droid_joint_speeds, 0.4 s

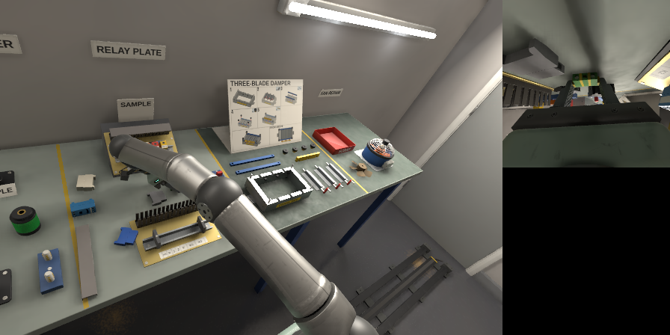R joints -21 69 -2 43 -36 94 -53, 681 91 16, -14 -69 -71, 98 -21 0, 49. Torso joints 476. Camera 95 368 696, 54 -55 -64, -51 -82 26

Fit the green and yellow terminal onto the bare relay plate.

[0.06, -0.35, 0.10, 0.31, 0.11, -0.08, -0.06, 0.64, 0.001]
